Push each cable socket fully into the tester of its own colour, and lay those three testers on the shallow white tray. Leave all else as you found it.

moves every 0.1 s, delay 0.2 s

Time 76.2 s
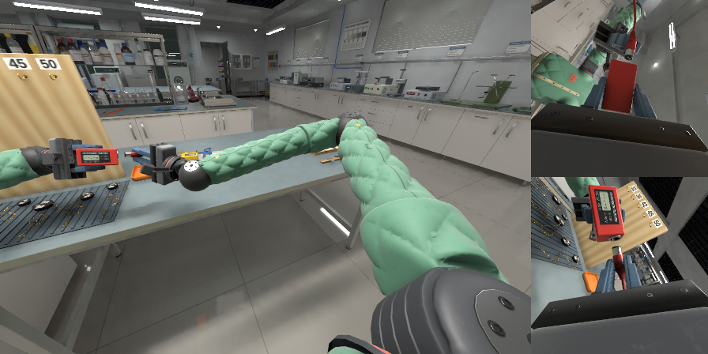C531 R403553371407486534519403514018e572540393 L390550358599488488495410544045e322547239

R496497496
R497497496
R497497496 L502499499
R497497497
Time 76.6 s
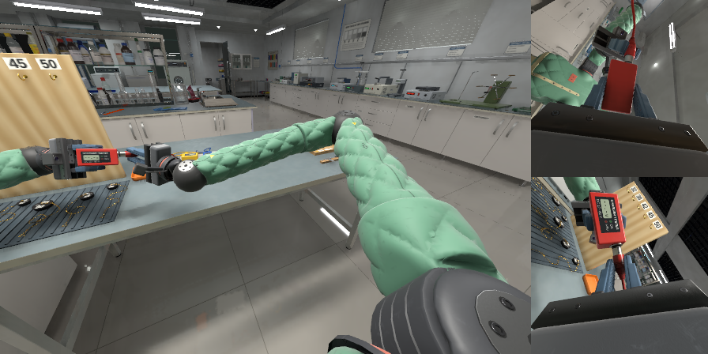C531 R401552370407487535519403513018e569539393 L390550358599488488495410544045e322547239

hold
R500497498
hold
L503499500
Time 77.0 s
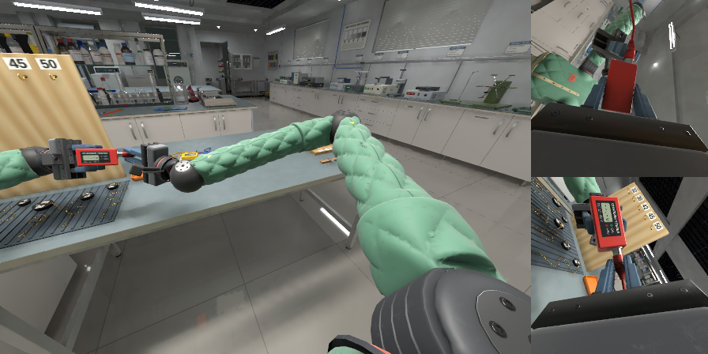C531 R400552369407487535519403513018e567538393 L390550358599488488494410544045e322547239

hold
R498497498500499501500 L503499500
R495496496 L504499501
R494496495500499500500 L505499501499499501500
R493496494500498500500 L506500501
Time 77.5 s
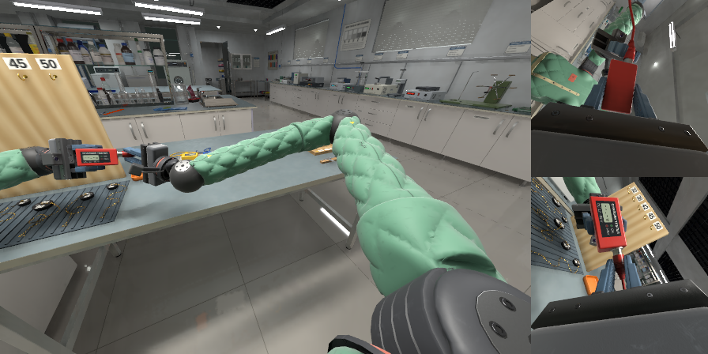C531 R400552369407487535519403514018e567538393 L390550358599488488494410544045e322547239

R493496494 L508500501
R494496495 L508500502500499501500
hold
L508500501
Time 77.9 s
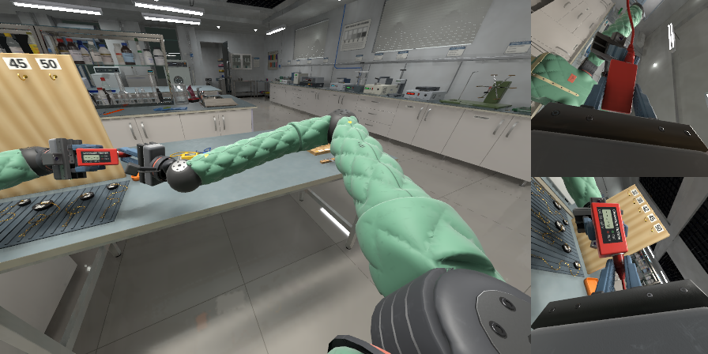C531 R398552368407487535519403514018e565538394 L390550359599488489494410544045e322547239

hold
hold
R497497496 L507499501
R500498497501500500500 L504499500500500500500
R501498498 L502499499500501500500
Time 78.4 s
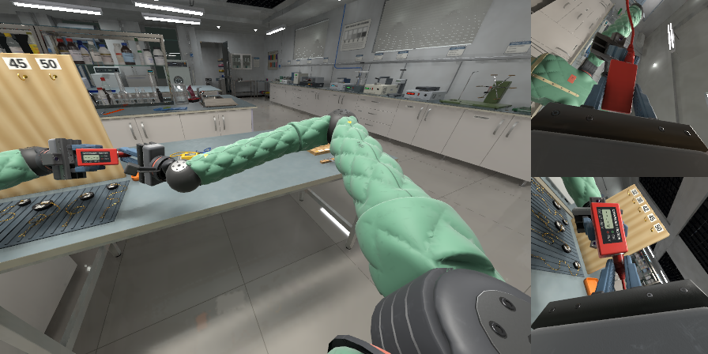C531 R398552368407487535519403514018e565538393 L390550359599488489494410544045e322547238

R502498499500500500500 L500499499
L500498498
R503498499
hold
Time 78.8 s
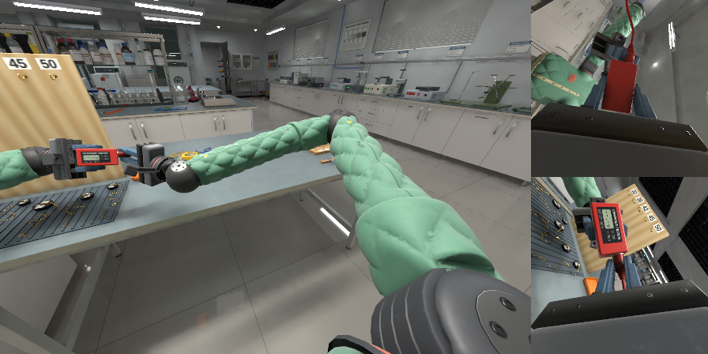C531 R398552368407487535519403514018e565538393 L390550358599488488494410544045e322547239

L499499499
hold
R502499500 L499499500500500500540
R501498500 L500499500500500500540
R501498499 L501499500500500500540
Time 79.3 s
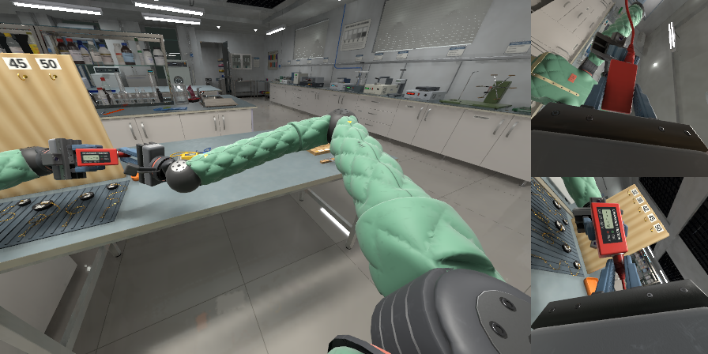C531 R398552367407487535519403514018e565538393 L390550358599488488494410544045e322547238

L501499499500500500537
hold
L501498499
R504499502
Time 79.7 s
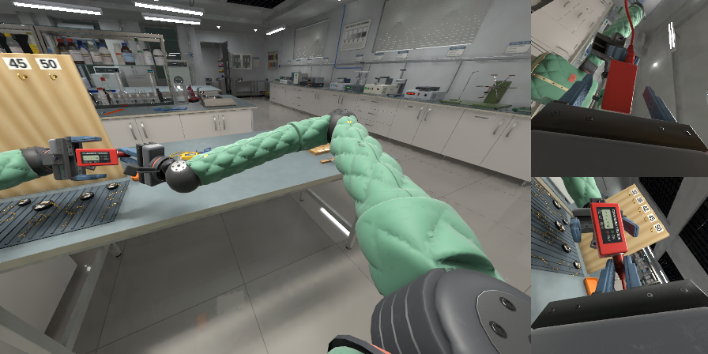C531 R398552367407487535519403514018e565538393 L390550358599488488494410544089e322547239

R510501505
R520503512
R531505519499500500500
R535507526495501499500
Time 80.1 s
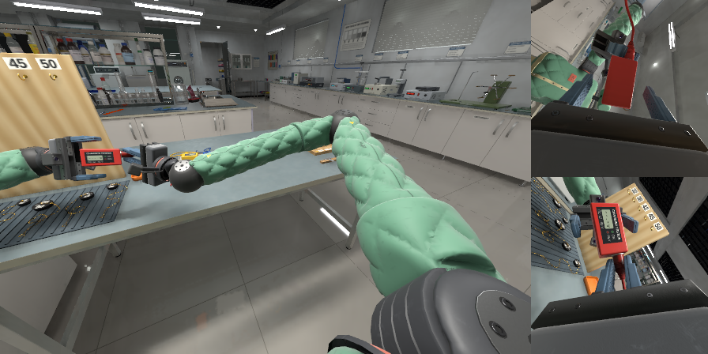C531 R400552369407487535519403514018e567538393 L390550358599488488494410544089e322547238

R532507530489504496500
R526505534482507494500
R519503535477509492500
R515502536474511491500e507467492
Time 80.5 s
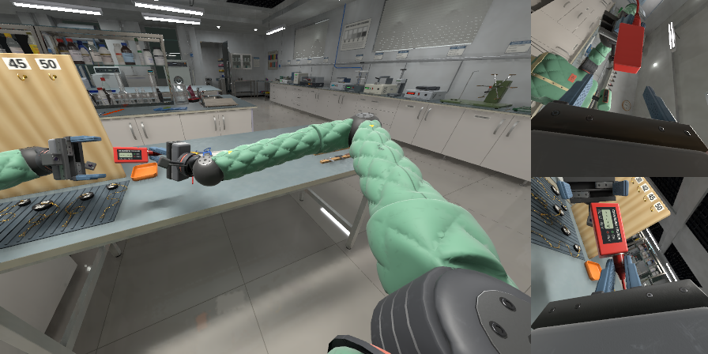C531 R413556380408494539516404524018e582540391 L390550358599488488494410544089e322547238

R514502536473514491500
R515502536473516492500
R516503535474517492500
R516503536475518492500
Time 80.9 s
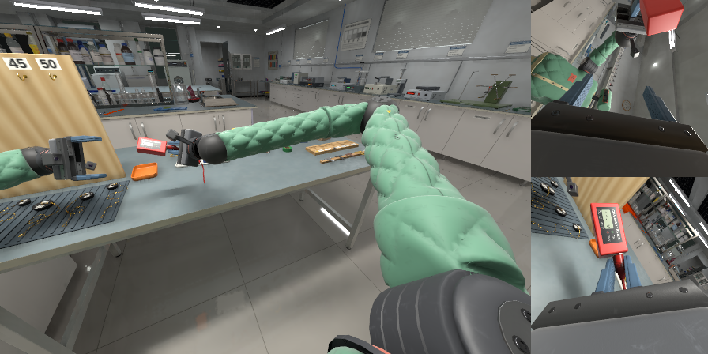C531 R420557396417522551512417555018e589528387 L390550358599488488494410544089e322548239

R516502535476520493500
R517502534478521493500
R517501535478523493500
R517501534480524494500
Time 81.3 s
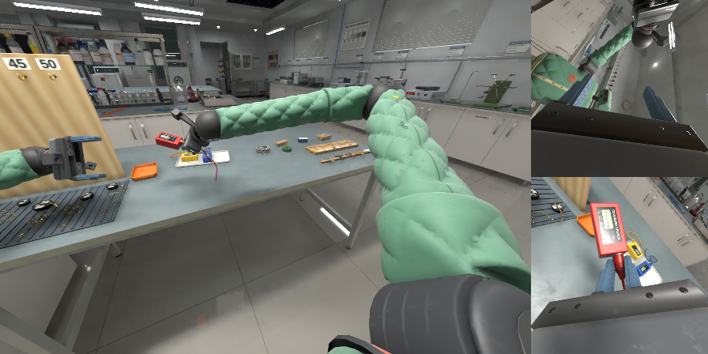C531 R426559411436550558523440576018e588517384 L390550358599488488494410544089e322548239

R517501533482525494500
R518501533484525493500e472490503
R517500532485526493500e468490503
R518499533486528493500e465492503
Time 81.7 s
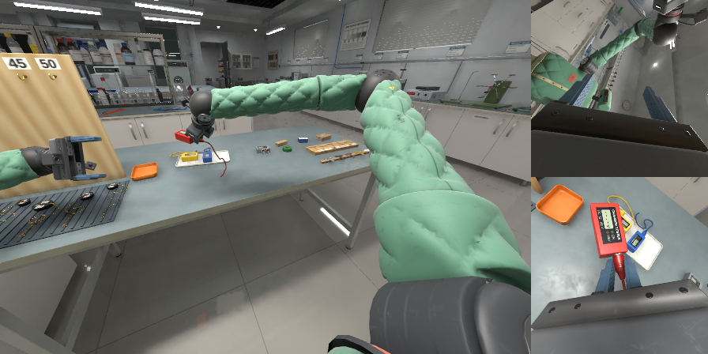C531 R433561426462571559546459579018e582511384 L390550358599488488494410544089e322548238

R518500532488528493500e463495504
R518499533490529492500e459496504
R518499532492529492500e457498504
R516504531495527492500e457502504
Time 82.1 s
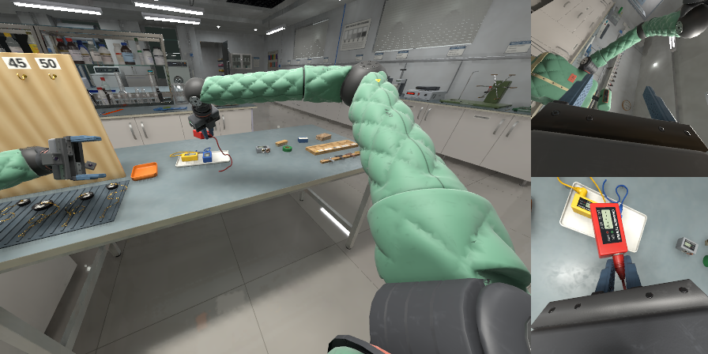C531 R441561440492585552571468563018e571507384 L390550358599488488494410544089e322548238

R513511529499522494500e460507506
R508524526504516496500e468514507
R503539524508510499500e476521509
R499548522511504502500e482525510
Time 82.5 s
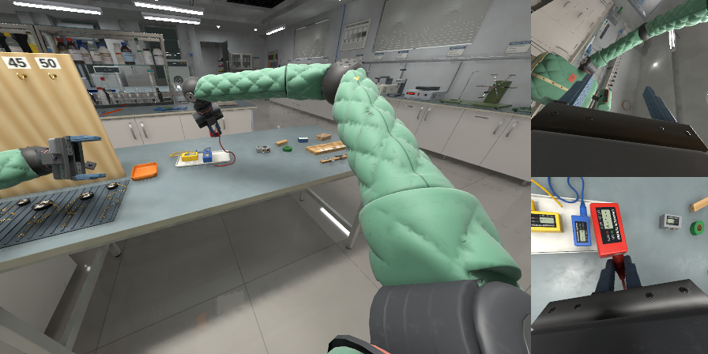C531 R447565453518588544586464537018e558505385 L390550358599488488494410544089e322547238

R497550520512501503500
R496543515511499503500
R497530510508499502500
R498516505505499502500
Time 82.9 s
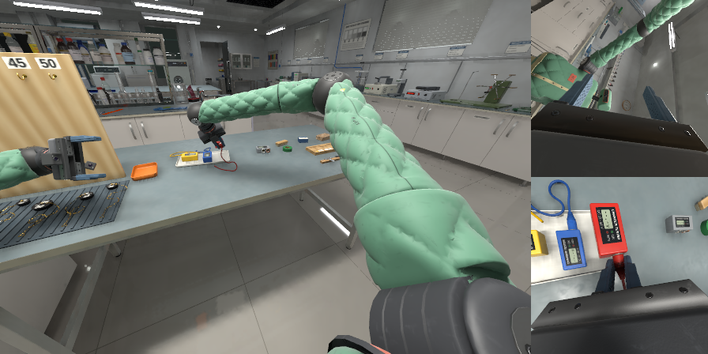C531 R446585462519581555588461526018e553512387 L390550358599488488494410544089e322547238

R500506501
R500500500501500500500
hold
hold
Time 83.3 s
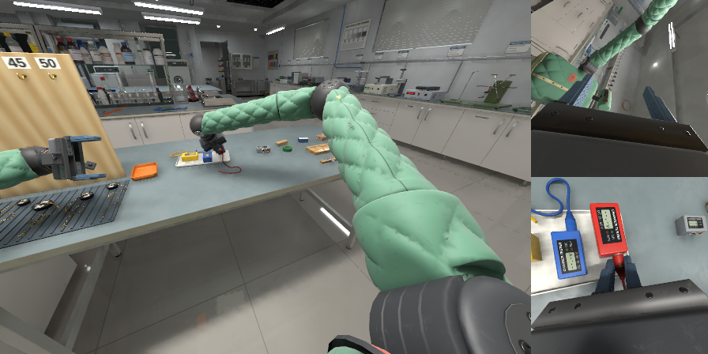C531 R445591464517578560589462524018e553517389 L390550358599488488494410544089e322547238

hold
R500499502499501500500
R500501504498502501500
R500506503
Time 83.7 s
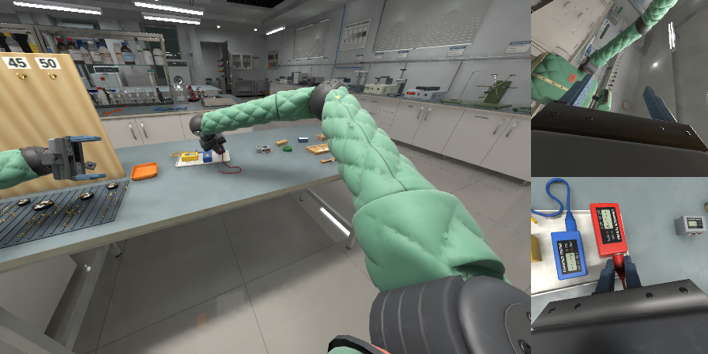C531 R445591464518578560589461524018e552517389 L390550358599488488494410544089e322547238

R500511501e488510503
R500513499e487510503
R501512499e488511503
R502510499
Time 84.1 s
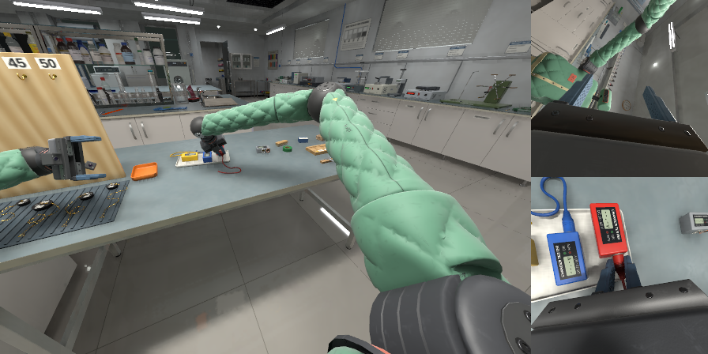C531 R445595466518579558590462523018e551519390 L390550358599488488494410544089e322547238

R501506499
R500503499
R500501499500500500510
R501499499500500500508
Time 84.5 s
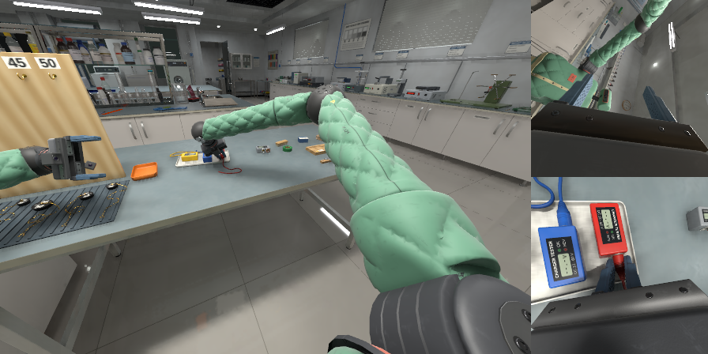C531 R445599466518579558590462523018e550520390 L390550358599488488494410544089e322547238

hold
hold
hold
hold
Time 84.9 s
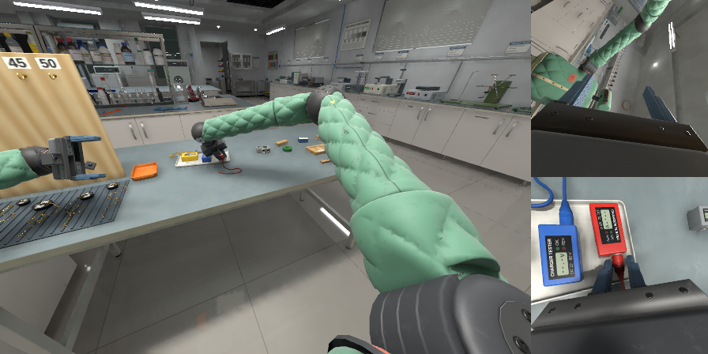C531 R445600466518579558590462523026e550521390 L390550358599488488494410544089e322547238

R500495496
R499488491
R499475484
R501464477
R506453470e507478493
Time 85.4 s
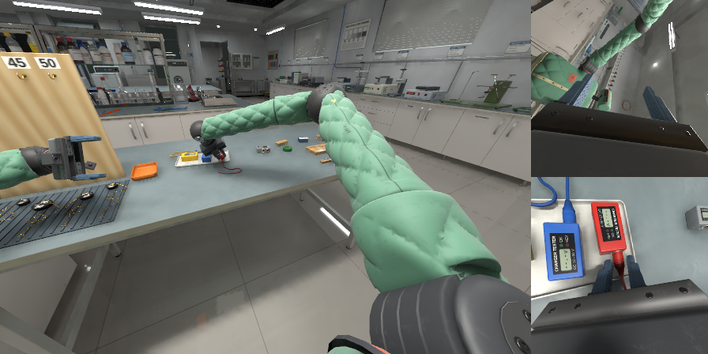C531 R444597463518579558590462523026e551520390 L390550358599488488494410544089e322547238

R513450466500500500540
R518457465500500500540
R520470467499500500540
R516484476499501499540
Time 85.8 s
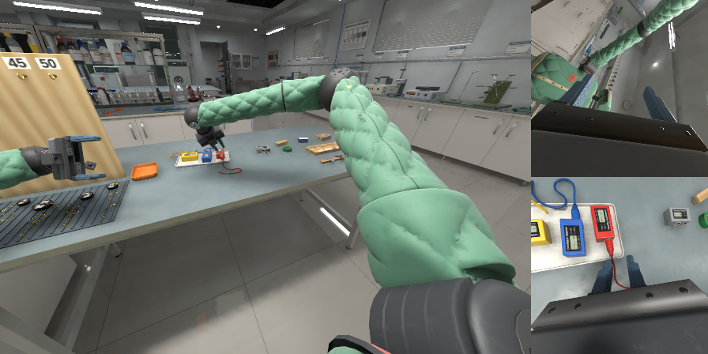C531 R448579451518579559590462523026e557510387 L390550358599488488494410544089e322547238

R512491484499501499537e503498499
R506497492e497499500
R503498497500500500500
hold
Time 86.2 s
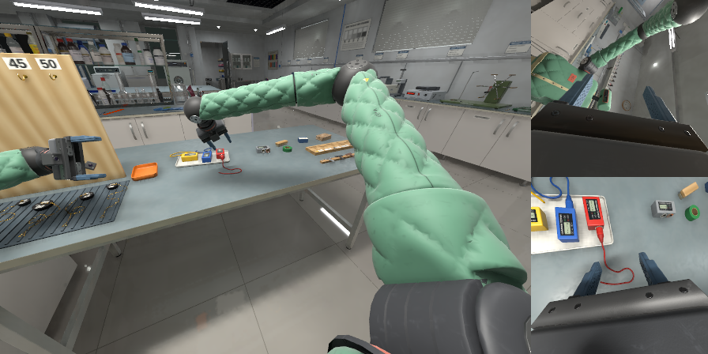C531 R453572442519579558589462523078e565506385 L390550358599488488494410544089e322548238

hold
hold
hold
hold
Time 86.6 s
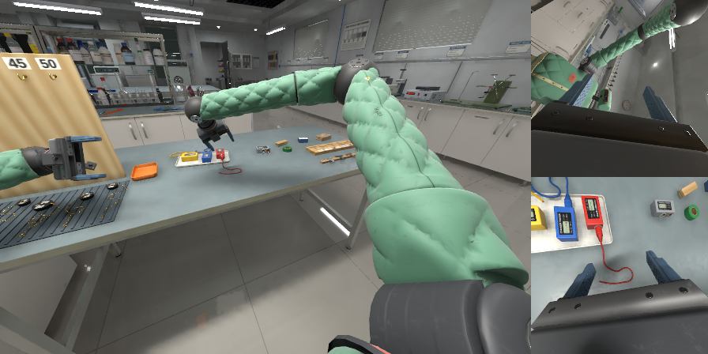C531 R453573442519579558589462523090e566505384 L390550358599488488494410544089e322547238

hold
hold
hold
hold
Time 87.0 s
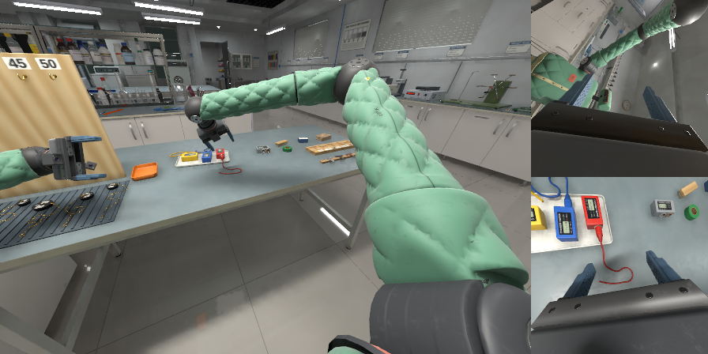C531 R453573442519579558589462523090e566505384 L390550358599488488494410544089e322547238

done
